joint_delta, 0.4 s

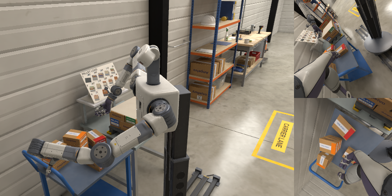R joints 34 119 -88 128 83 3 161, 340 -461 359, 89 40 -23, -14 -25 -96, 16, tips 15 31 124, 24 62 126, 6 62 125, -10 40 66, -21 40 60. L joints 67 11 -57 48 -89 98 74, 607 58 329, 10 -8 -99, 72 70 2, 96, tips 15 28 114, 21 -121 114, 4 -122 115, -13 -122 112, -28 -118 91. Torso joints 836. Base. Camera 456 1185 1202, -27 -87 -41, -95 30 -1

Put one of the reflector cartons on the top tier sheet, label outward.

R520359612432379341345501t500500500i500500500m500500500r500500500l500500500 L500500500498500500499500t500499500i500500500m500500500r500500500l500500500 B500500500
